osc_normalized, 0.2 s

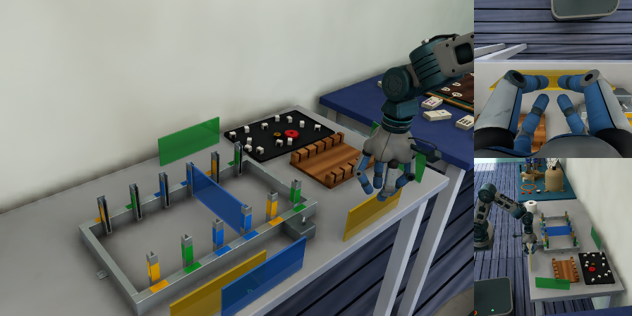R 428 -230 106, -1 0 -100, 75 66 0, 27, tips 0 -23 158, 23 0 158, 0 23 158, -23 0 158. Base. Camera 73 568 692, 61 -58 -54, -68 -73 2

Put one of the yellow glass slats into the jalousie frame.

[0.001, -0.001, -0.104, 0.000, 0.000, 0.000, 0.78, 0.000, 0.017, 0.001, -0.012, 0.000, 0.001, 0.000, -0.012, 0.000, 0.015, 0.000, 0.000, 0.000, 0.000, 0.000]
